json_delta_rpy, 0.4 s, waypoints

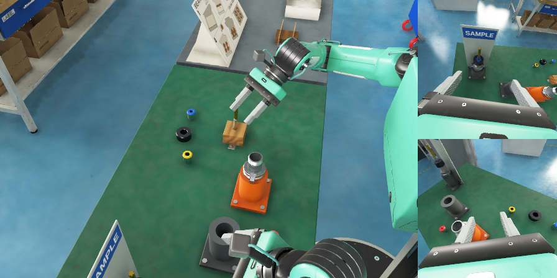R 523 -114 244, 55 57 -61, 72 -70 0, 56. L 486 391 362, 71 -18 -68, -21 -98 3, 110. Base. Camera 429 635 943, 17 -66 -73, -97 -23 -2

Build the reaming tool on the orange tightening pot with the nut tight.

{"right": {"position": {"x": 79.7, "y": -125.6, "z": -26.7}, "rotation": {"roll": -0.3, "pitch": 0.2, "yaw": -9.6}}, "left": {"position": {"x": -0.1, "y": -0.2, "z": 0.2}, "rotation": {"roll": 0.1, "pitch": 0.0, "yaw": 0.0}}}
